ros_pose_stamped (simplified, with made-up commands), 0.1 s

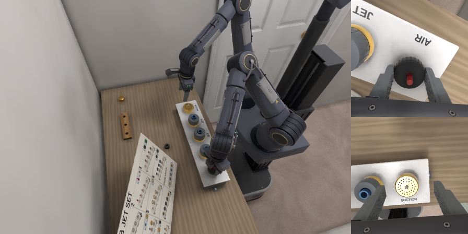R 413 -163 1008, 9 0 -100, 0 -100 0, 73. L 380 227 911, 0 0 -100, -34 94 0, 45. Base. Camera 648 570 1812, -16 -59 -79, -97 25 0
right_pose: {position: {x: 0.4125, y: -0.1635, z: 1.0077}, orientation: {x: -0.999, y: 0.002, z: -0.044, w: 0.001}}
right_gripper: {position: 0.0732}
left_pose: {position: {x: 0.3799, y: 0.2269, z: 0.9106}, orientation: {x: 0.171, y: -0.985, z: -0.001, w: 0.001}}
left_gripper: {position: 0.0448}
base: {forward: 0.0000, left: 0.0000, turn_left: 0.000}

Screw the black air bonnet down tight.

right_pose: {position: {x: 0.4128, y: -0.1636, z: 1.0076}, orientation: {x: -0.999, y: 0.002, z: -0.044, w: 0.001}}
left_pose: {position: {x: 0.3809, y: 0.2262, z: 0.9106}, orientation: {x: -0.086, y: -0.996, z: -0.002, w: 0.002}}
left_gripper: {position: 0.0349}
base: {forward: 0.0001, left: 0.0000, turn_left: 0.000}
